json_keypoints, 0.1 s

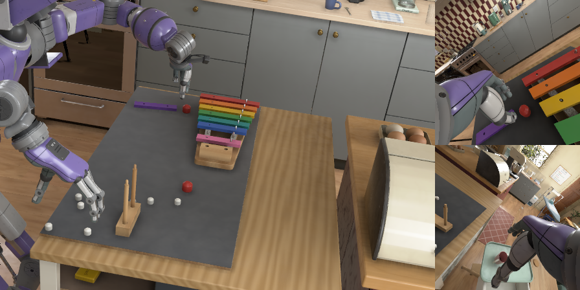R 388 -434 1097, 0 0 -100, 100 0 0, 96, tips 15 -12 123, 21 106 124, 4 106 125, -13 107 122. L 445 469 956, 1 0 -100, 11 -99 0, 36, tips 15 -22 124, 24 -72 125, 7 -73 125, -10 -40 66. Base. Camera 723 -1346 1767, -7 88 -48, 98 14 12
{"right": {"points": [388.0, -433.7, 1216.8, 329.9, -433.6, 1096.9, 445.9, -433.5, 1096.8], "thumb": [14.9, -12.0, 123.1], "index": [21.1, 105.6, 124.2], "middle": [3.9, 106.3, 125.3], "ring": [-12.6, 106.7, 121.6]}, "left": {"points": [444.4, 468.6, 1075.9, 448.5, 441.5, 955.9, 442.5, 496.7, 956.0], "thumb": [15.2, -21.6, 124.0], "index": [24.0, -71.8, 125.4], "middle": [6.6, -72.6, 125.4], "ring": [-9.7, -40.4, 65.7]}, "base": [0.0, 0.0, 0.000]}

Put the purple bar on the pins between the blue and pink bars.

{"right": {"points": [387.8, -433.6, 1217.1, 329.8, -433.5, 1097.0, 445.8, -433.5, 1097.1]}, "left": {"points": [395.5, 463.9, 1068.9, 399.5, 436.8, 948.9, 391.6, 491.7, 949.0], "thumb": [15.3, -21.5, 124.0], "index": [24.0, -71.9, 125.3], "middle": [6.6, -73.1, 125.2], "ring": [-9.7, -40.1, 65.3]}, "base": [0.0, 0.1, 0.000]}
